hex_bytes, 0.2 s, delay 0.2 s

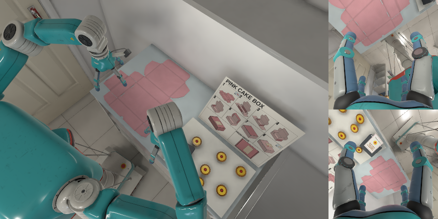R 2 618 160, 0 100 0, -84 0 54, 126, tips 0 -73 123, 72 0 123, 0 72 123, -72 0 123. L -211 613 428, 0 100 0, 84 0 -54, 126, tips 0 73 123, 73 0 123, 0 -73 123, -73 0 123. Base. Camera 1886, 0 91 42, 100 0 0

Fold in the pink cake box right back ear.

7FC8008018008008000008008008008008008008008008008008008008048008018008008000008008008008008008008008008008008008007FF7FA818
